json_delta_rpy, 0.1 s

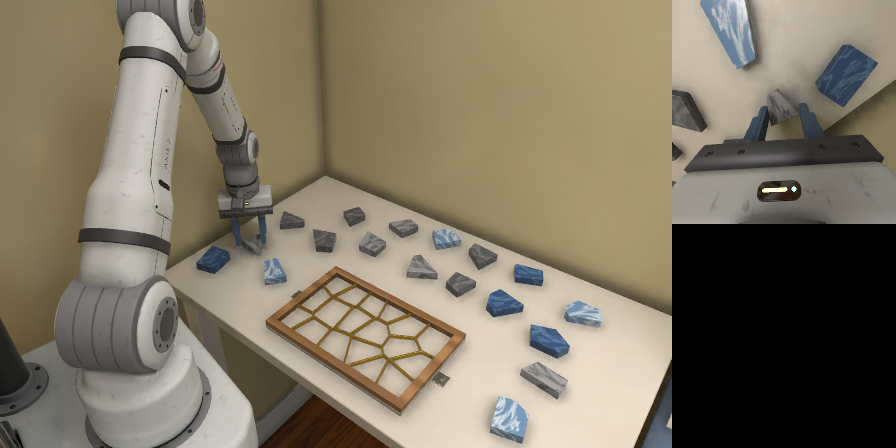R 425 343 30, 1 0 -100, -85 53 0, 43. Camera -22 -525 729, 51 64 -57, 77 -64 -3

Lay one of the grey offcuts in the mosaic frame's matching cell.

{"arm": {"position": {"x": 2.0, "y": -7.6, "z": 8.3}, "rotation": {"roll": 0.0, "pitch": 0.0, "yaw": -1.5}, "grip": 0.31}}
